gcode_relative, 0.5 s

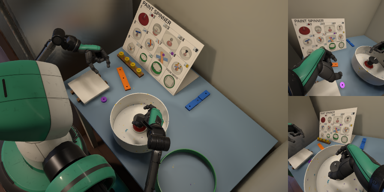R 376 -50 151, -18 70 -69, 97 26 1, 45, tips 15 5 124, 15 87 125, 6 44 73, -10 39 64, -22 40 57. L 383 226 193, -5 -64 -76, -100 9 -1, 27, tips 15 -18 124, 15 -76 126, 6 -44 74, -10 -40 66, -21 -39 60. Base. Camera 56 -438 1096, 35 40 -85, 76 -65 1

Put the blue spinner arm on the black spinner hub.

T1 G91 G1 X41.4 Y-5.2 Z6.9 A-1.1 B0.9 C-8.2 S29.9
T1 M100 (thumb) 0.5 7.4 0.0
T1 M100 (index) 0.0 -8.1 0.0
T1 M100 (ring) 0.1 0.6 1.6
T1 M100 (little) 0.5 -0.7 1.1
T2 G91 G1 X0.0 Y0.0 Z0.0 A0.0 B0.0 C0.0 S26.3
